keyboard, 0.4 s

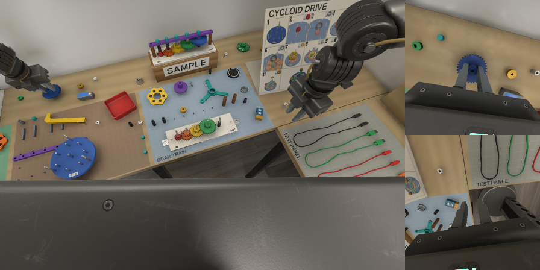R 296 510 312, 0 100 0, 41 0 -91, 24. L -623 590 479, -9 97 24, 95 1 31, 20. Base. Camera 631, 0 91 42, 100 0 0

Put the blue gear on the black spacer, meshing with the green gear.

L> d59 r68 s13 e5 x20
